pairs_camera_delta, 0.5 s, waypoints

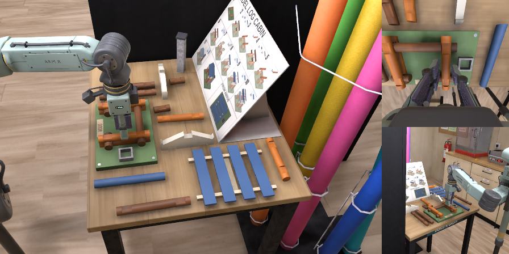R -182 4 956, -4 68 73, 18 73 -66, 27. Base. Camera 773, 3 -69 -73

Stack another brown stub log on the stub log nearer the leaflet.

position x=+46 y=-72 z=+26 rotation rx=-2.3 ry=-1.4 rz=-2.2 grip=+3 | base forward=+0 left=+0 turn_left=+0.0
